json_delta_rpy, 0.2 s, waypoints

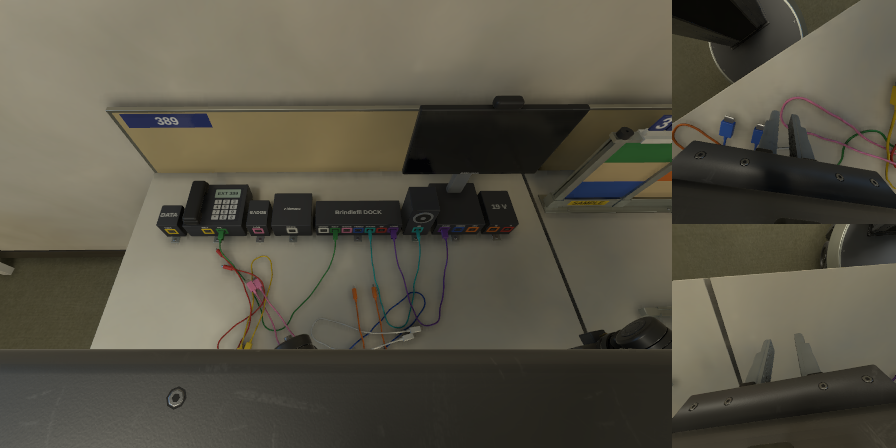R 197 -530 75, 0 0 -100, -17 99 0, 30. L 176 65 39, 0 0 -100, 68 74 0, 14. Base. Head 0 60. Camera 117 0 829, 50 0 -87, 0 -100 0

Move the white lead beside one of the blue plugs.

{"right": {"position": {"x": -0.1, "y": -0.1, "z": 0.0}}, "left": {"position": {"x": 41.0, "y": -1.7, "z": 30.4}, "rotation": {"roll": 0.5, "pitch": -0.1, "yaw": 9.6}}, "base": {"forward": -0.1, "left": 0.0, "turn_left": 0.0}, "head": {"pan": 0.0, "tilt": -0.1}}
